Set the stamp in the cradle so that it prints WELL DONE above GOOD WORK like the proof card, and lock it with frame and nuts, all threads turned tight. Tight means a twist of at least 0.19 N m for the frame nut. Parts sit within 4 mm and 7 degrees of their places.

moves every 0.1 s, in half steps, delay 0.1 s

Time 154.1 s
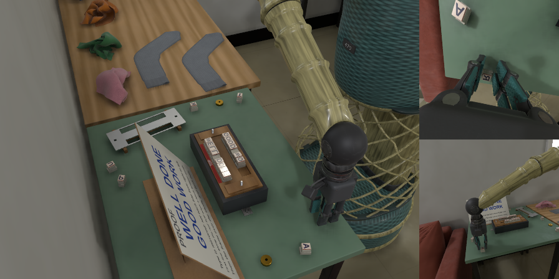C545 R564697386501600501474500597026e535593493

hold
R501500501500500500474
hold
hold
R500500500
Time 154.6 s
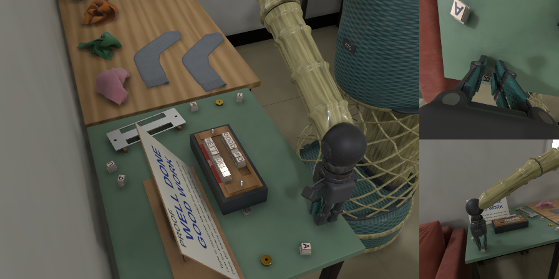C545 R564698386501600501474500597019e534593493

hold
hold
R499486501500498500500
R493470505500492500500
R476454514500474500500
R457446523500456500500
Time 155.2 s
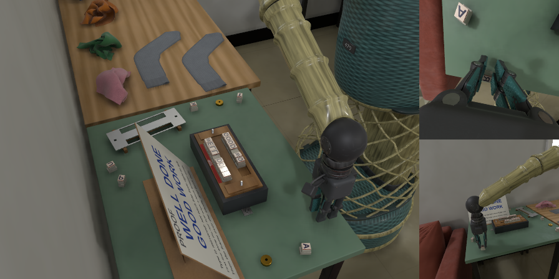C545 R563694387501600501472500596019e534592494

R439452534500438500500
R429460541500426500500
R425466543500420500500
R424468541499418501500
R424470541499418501500
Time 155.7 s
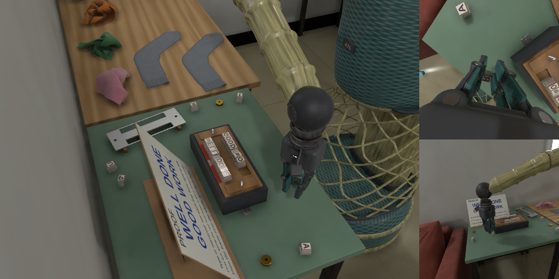C545 R545681397501600500417500556019e521592508

R425474543500418500500
R428480540500422500500
R432488538501428501500
R443496532500438503500
R456500524499452501500
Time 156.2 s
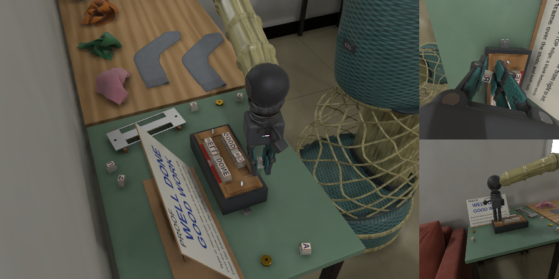C545 R525676408500600500401500486019e509597524

R472508515500470500500
R488512508501484501500
R494508503
R499502501500498500500
hold
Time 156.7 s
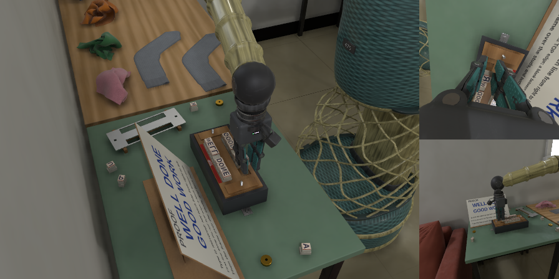C545 R519678411500600500406500466019e505600529

hold
hold
hold
hold
R500508500503500500500
R499516501504502501500
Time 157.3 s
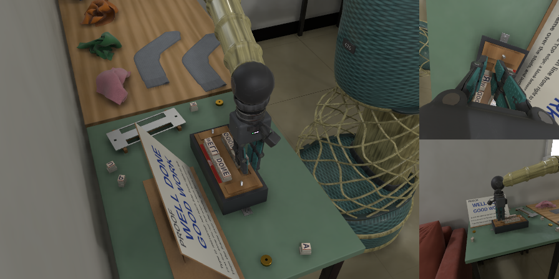C545 R519678412500600500406500465019e505600529

R499520501
R499518501
R501514501
R501512501
R500510503
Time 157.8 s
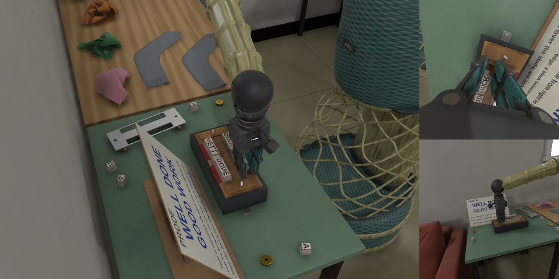C545 R519683412499600502406500466019e505602528

R500506503
R499506501
R500506500
hold
hold
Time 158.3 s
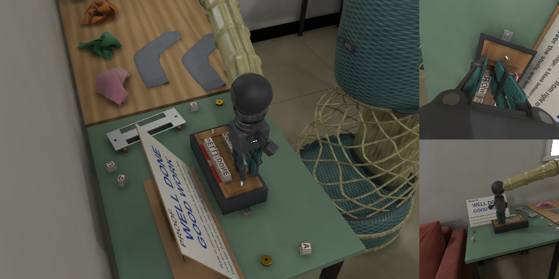C545 R519685412500600502406500466019e505603528

hold
R500500500500500500510
R500500500500500500507
R500498500
hold
hold
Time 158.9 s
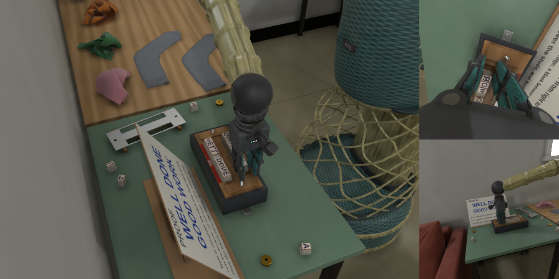C545 R519685412500600502406500466026e505603528

hold
R501486501
R500470503500502500500
R496454510501512501500
R491446522504522501500
R483456536504538501500
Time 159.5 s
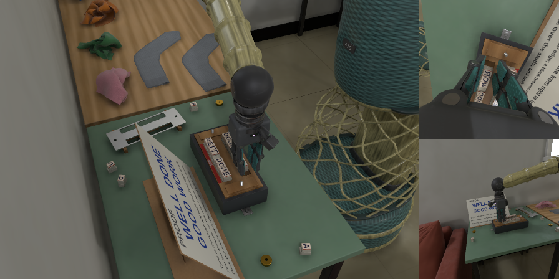C545 R519679413499600502405500470026e505599529

R478476550504556504500
R471494563507568507500
R470504571509576508500
R469508572509578511500
R467506571509578511500
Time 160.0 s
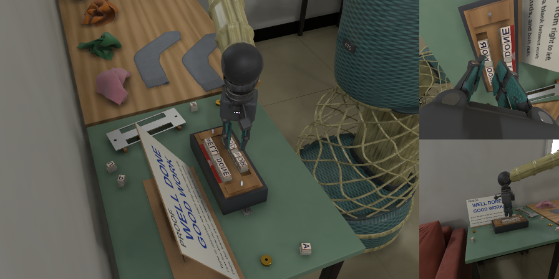C545 R512673428497600508403495524026e505589540

R467506571508578512500
R467504571506578514500
R469504572506576517500
R469504572508576518500
R470504571506576520500
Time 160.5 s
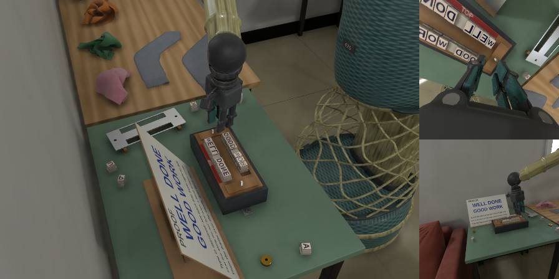C545 R503675448494598518447482583026e507578551

R469504572505576521500
R469506572504576523500
R467506571502576524500
R469508569502574524500
R470512571502574527500
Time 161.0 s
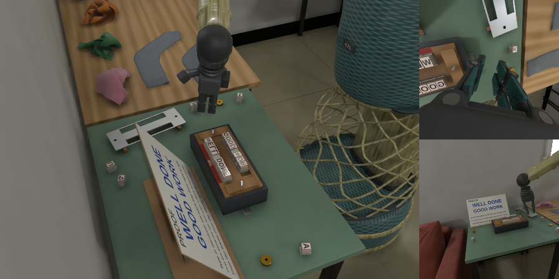C545 R494677468491596527520475595026e511567559

R469516572504574528500
R469520569501572528500
R471528563501566528500
R474532558501558525500
R481532545501546520500
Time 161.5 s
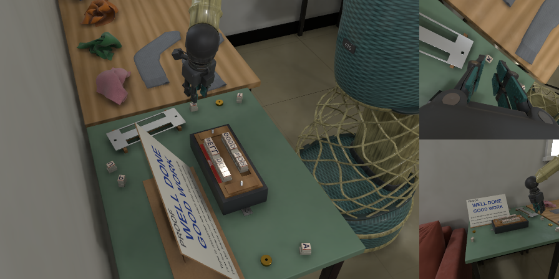C545 R487681486488593535577486563026e516559562

R486528533501534517500
R491524522500522511500
R496518510500510506500
R499510501500504503500
R500502500
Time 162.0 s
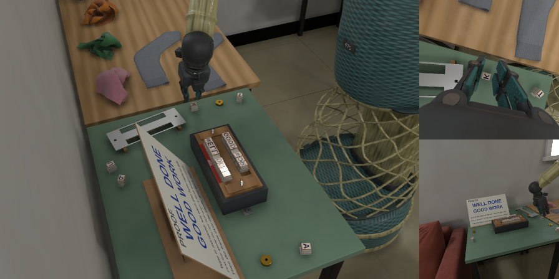C545 R482690496487591540595500532026e517558559

hold
hold
hold
hold
hold
R503508500
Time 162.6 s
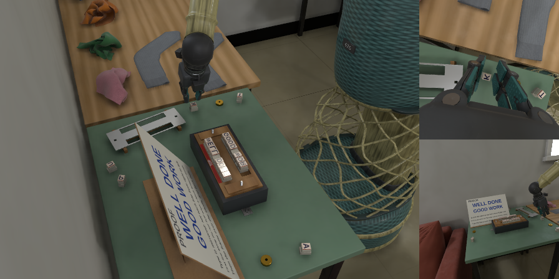C545 R482690496486591540595500532026e517558559

R504516501501502501500
R503520503
R501520501
R501516501
R500510500
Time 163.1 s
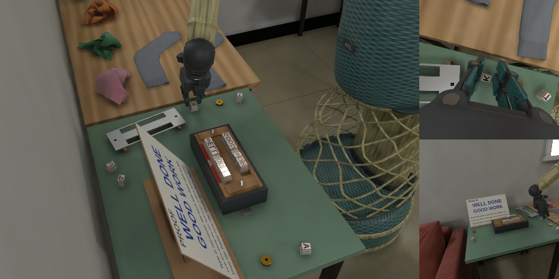C545 R483694496486590541595501531026e516560557

hold
hold
R500500500500500500474
hold
hold
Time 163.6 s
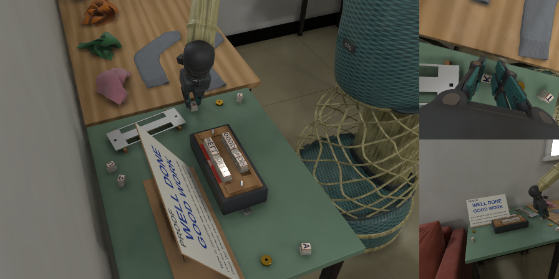C545 R483695496486590541595501531021e516561557

hold
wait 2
R503486497500498500500
R505472491498492496500
R512460475497476489500
R518456460494462480500
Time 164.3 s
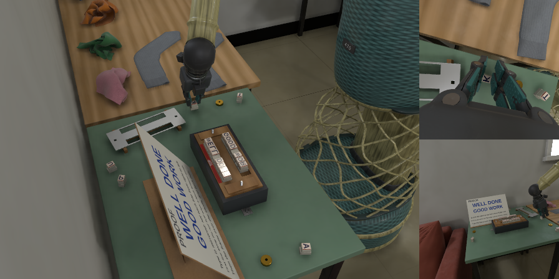C545 R483692496486591540594500533019e517559558

R523458445493448475500
R527460435490436472500
R528466431488432472500
R530470429486430474500
R530474429486428476500
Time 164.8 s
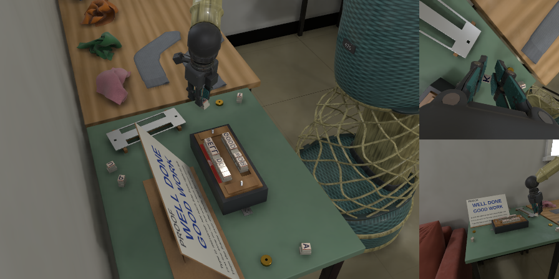C545 R490681480491596526563485576019e513562565

R531478431486428479500e472542512
R531478428484428482500
R530480429482426484500
R531484428481426488500
R533486427480426489500
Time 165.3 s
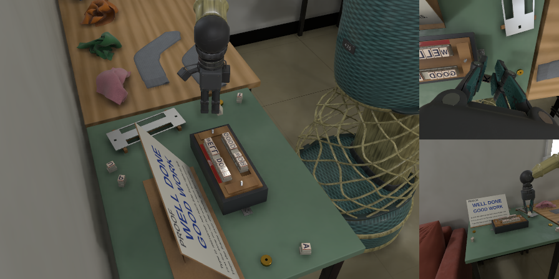C545 R497675463497599511503490599019e507572567

R531486428480426492500
R530488429477426495500
R533490429477424498500
R533490427476426502500
R533492427475426504500
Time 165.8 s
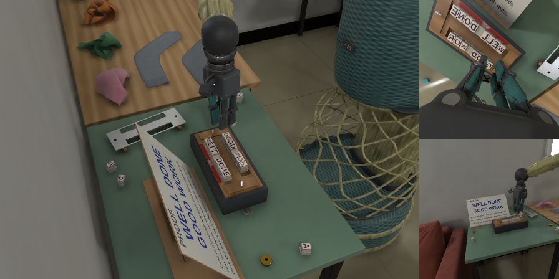C545 R506671441504599490431510572019e501584563

R533492429475426507500
R530492429472428510500
R531494428472430512500
R531500431474432514500
R529506437474438514500
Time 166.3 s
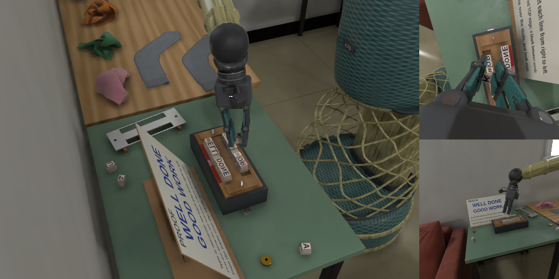C545 R515668421510595472401513507019e497598556

R522518450478452512500
R516530465483468509500
R509530481489482506500
R504524493
R501514499499498501500
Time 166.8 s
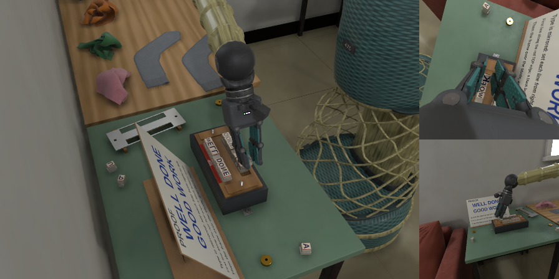C545 R520674409515591461406500466019e495609550

hold
hold
hold
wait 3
R501510501501502501500
R500520503
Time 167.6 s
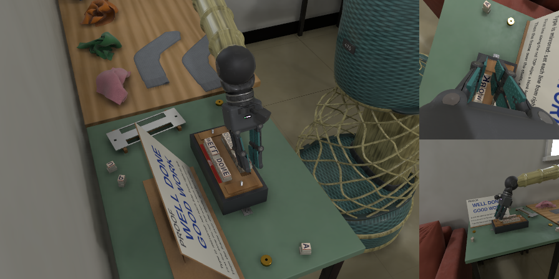C545 R520676409514591460406500465019e495610550

R499522504501502501500
R497518506
R499514504
R500510503
R500510500
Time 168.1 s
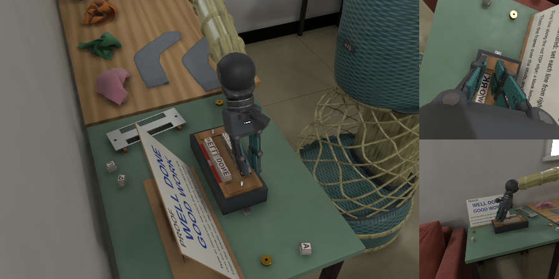C545 R520681410513591461406499467019e495611550

R500510500
R500508500
R500506500
hold
hold
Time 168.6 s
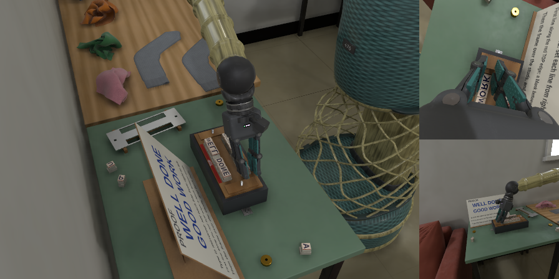C545 R520683410513591461406499467019e495613550

hold
R500502500500500500510
R500500500500500500507
hold
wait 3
R499484501
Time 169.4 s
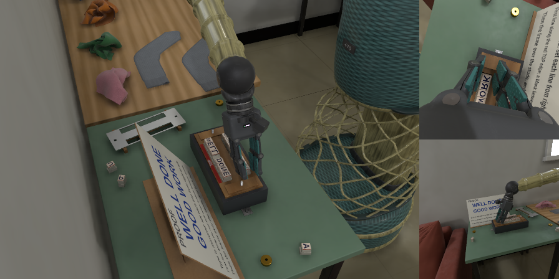C545 R520683410513591461406499467026e495613550

R493468505501504499500
R478450518506512497500
R459444536511522494540
R434460554514534491540
R419482564518542489540
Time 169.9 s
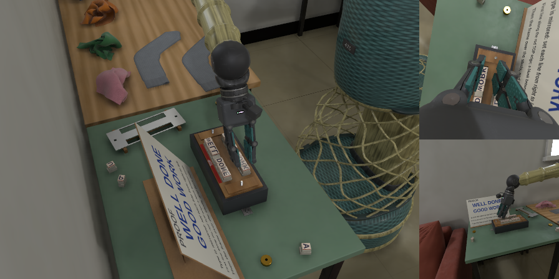C545 R515673414512592464403503476027e495606554

R411504570521546489540
R409518571521548489527
R411532573519548491500
R408536573520548494500
R411538570520548496500
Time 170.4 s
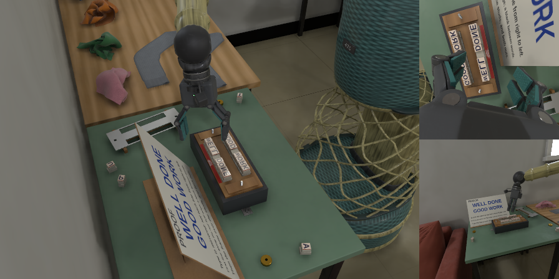C545 R491675434508597476403513521094e494602566

R411538570518548498500
R412536571518548498500
R412534571517550499500
R415532568516548501500e496506516
R419526564516544501500
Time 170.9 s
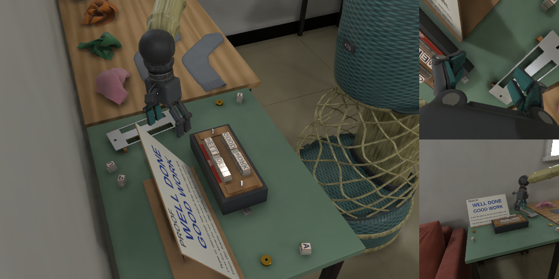C545 R466685454504599489424510565094e493601573

R431524554514538502500
R449522540510528504500
R470520524507516504500
R485516510503508503500
R494510503501504501500
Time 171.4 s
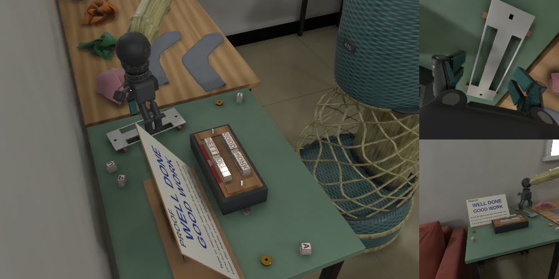C545 R450691467501600499447501585094e493603575

R499504501
hold
hold
hold
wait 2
R501510501
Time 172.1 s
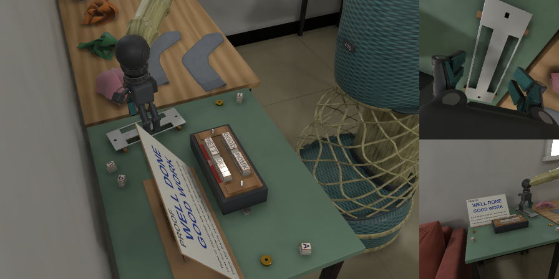C545 R448693468500600500449500586094e493603575

R503520503
R503528503500502500500
R501528501
R500522500
R500514500
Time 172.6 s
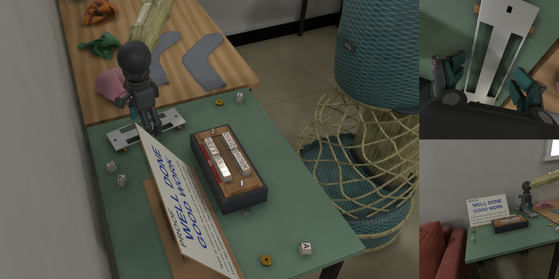C545 R449699469500600500450500587094e492606575

hold
hold
R501498499500500500476
hold
hold
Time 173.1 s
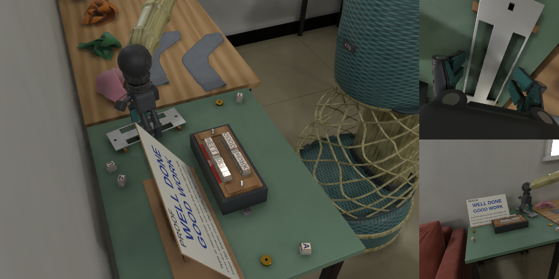C545 R449700469500600500450500587093e492607575

hold
R500500500
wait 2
R500488500
R500472500
R500444500
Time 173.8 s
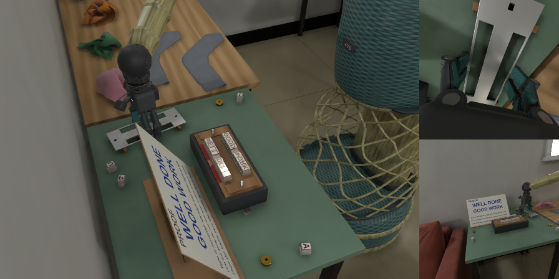C545 R449700468500600500450500587081e492606575

R499420501500502500500
R496400504500504500500
R495390506501504499500
R500390500501500499500
R510398493500494500500
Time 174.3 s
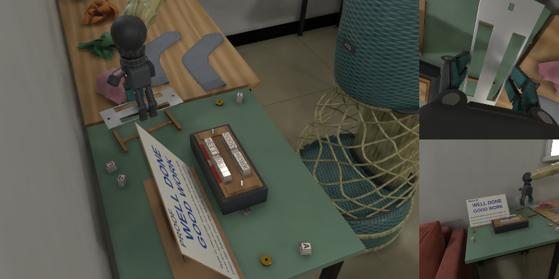C545 R448677469500600500452500588081e495596577

R527416479501480501500
R550432464500466500500
R566454452500456500500
R573470448500452500500
R574484446501450499500
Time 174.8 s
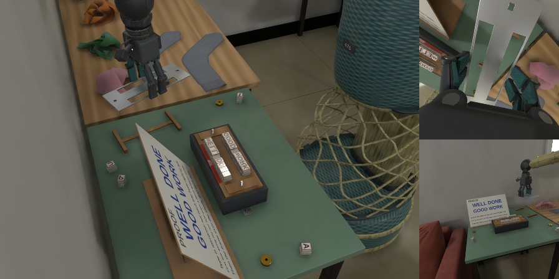C545 R458656462500600500432500574081e499586574

R576492445500448500500
R576500445500448500500
R576502445500448500500
R577506446500448500500
R577510446499448499500
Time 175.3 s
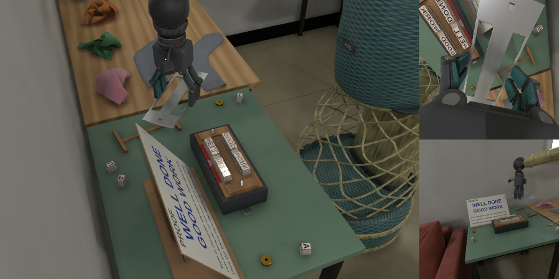C545 R479654447500600500405499532081e500585564

R574516446499450499500
R574524446500450500500
R567538451500454500500
R559552457500460500500
R543568469499472499500
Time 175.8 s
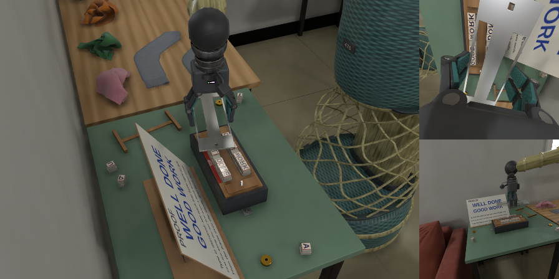C545 R499660432500600500401500484081e501590551

R529578480499482499500e489548476
R517574488500488500500
R511560491500492500500
R507538495
R503522500499498501500
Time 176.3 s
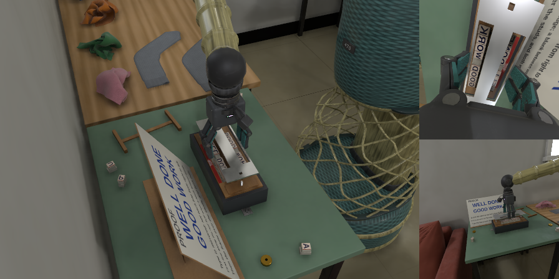C545 R507680426500600501406500466081e499600544

R501510501
R501504501
hold
hold
hold
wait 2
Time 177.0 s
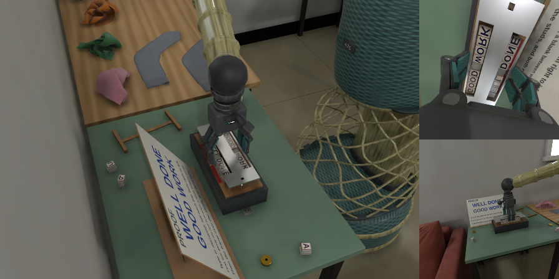C545 R507683426499600500406499465081e499602543

R500502500503502497500
R500506500
R500508500
R500506500
R501506499
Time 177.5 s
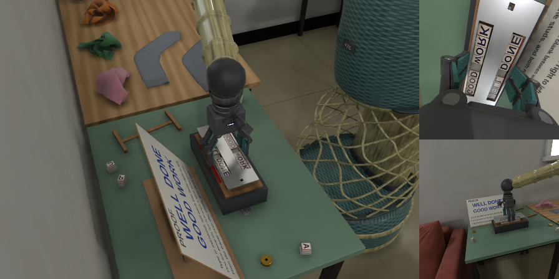C545 R507685426501600501406501466081e499603543

R501510499
R500510500
R500508500
R500508500
R500508500
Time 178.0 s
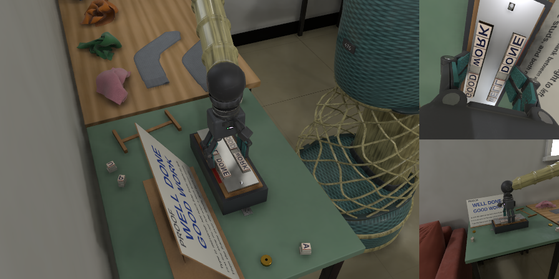C545 R507687426501600501406501466081e499604542

R501506501
hold
R500500500501500499500
hold
R500500500501500499512
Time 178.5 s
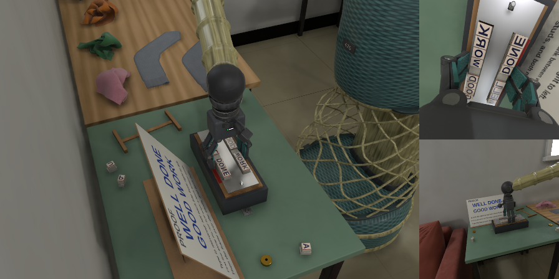C545 R507688426501600501406502466081e498605543

hold
hold
hold
hold
hold
R500486500
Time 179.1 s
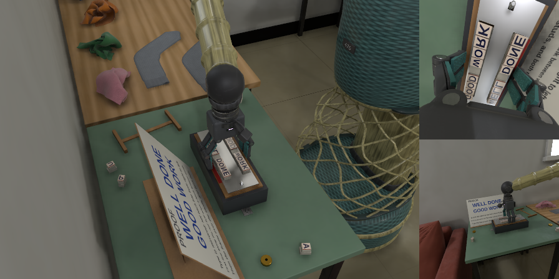C545 R507688426502600501406502466093e498605542

R502468504
R499446518500496500500
R499434537500490500500
R495446561499484501500
R493468581499478501460
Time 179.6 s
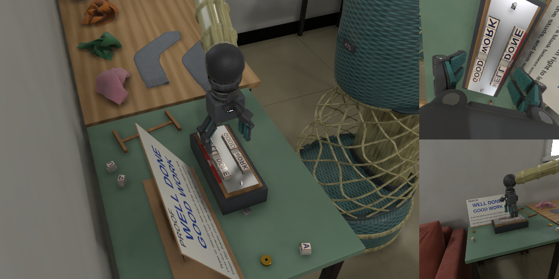C545 R507676432501600501408502461093e499599548

R491494601500472500460
R489514618501468499460
R489526626501466499462
R491532628500466500500e488526622
R491536625500466500500e493530622
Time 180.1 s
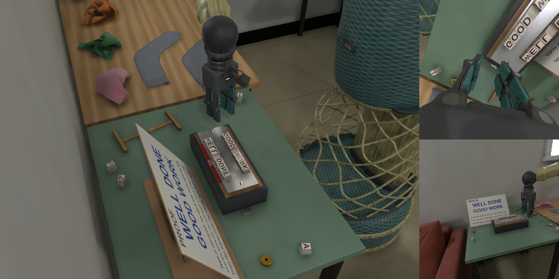C545 R504678462500600500423500437031e494598577

R491540622500466500500e500530620
R490542616503468500500e506530612
R493542605503472500500e510530602
R495540585500478500500
R495536564500482500500
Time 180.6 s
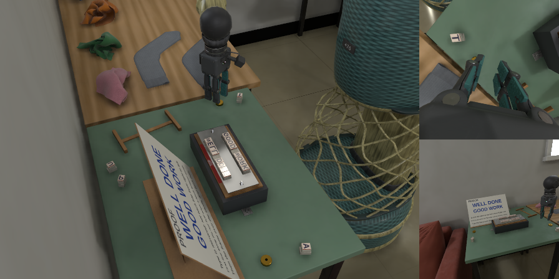C545 R502689494500600499444499417031e495606609

R497526538503488500500
R499518518
R500512506
hold
hold
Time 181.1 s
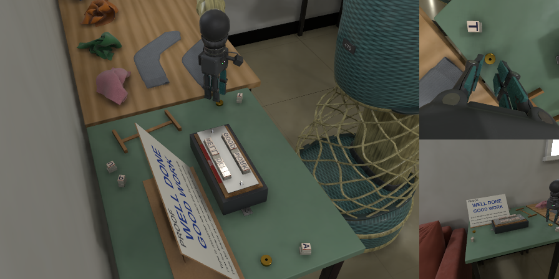C545 R501694501500600500450500413031e496610618

hold
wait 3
R504510501500498500500
R507520501
R503526500
R501526499
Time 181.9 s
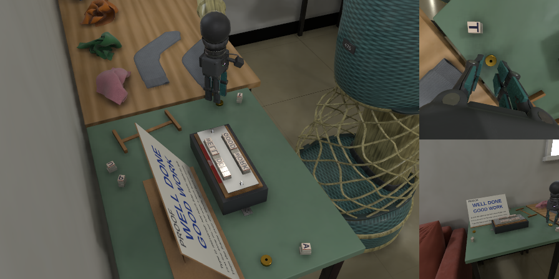C545 R502697502500600500451500413031e496611618

R500520500
R500512500
hold
hold
R500500500500500500469
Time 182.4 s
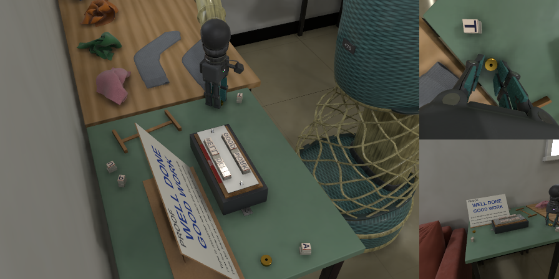C545 R502701502500600500451500413031e495613617

hold
hold
hold
hold
hold
R500486497500498500500
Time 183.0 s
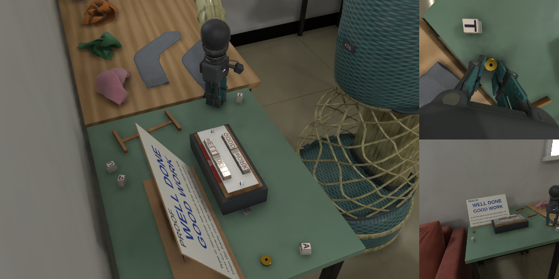C545 R502701502500600500451500413024e495613617

R501472490500496500500
R497456468500490500500e496486475
R493446442500480500500
R490448414500470500500
R487454393500464500500
